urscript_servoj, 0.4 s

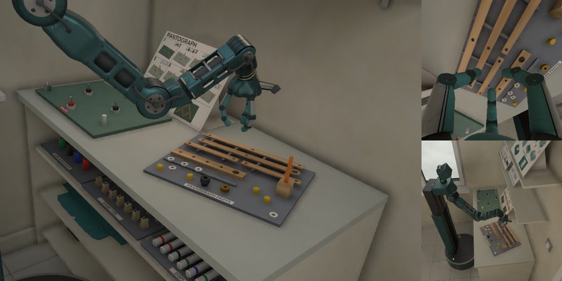R joints 14 42 86 25 -95 150, 609 -85 917, -1 1 -100, -90 -44 0, 44, tips 0 -30 153, 26 15 152, -26 15 153. Torso joints 611. Base. Camera -126 -970 1393, 53 73 -43, 84 -54 12
servoj([0.2457, 0.7314, 1.4978, 0.4334, -1.6583, 2.6110])
rq_move(179)
set_thumb([0.000, -0.030, 0.153])
set_index([0.026, 0.015, 0.152])
set_middle([-0.026, 0.015, 0.153])
set_torso([0.611])
set_base([0.000, 0.000, 0.0000])

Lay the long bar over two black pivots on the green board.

servoj([0.2135, 0.8846, 0.9982, 0.4505, -1.3425, 2.4556])
set_thumb([0.000, -0.031, 0.153])
set_index([0.027, 0.015, 0.152])
set_middle([-0.026, 0.015, 0.152])
set_base([0.000, 0.000, 0.0002])
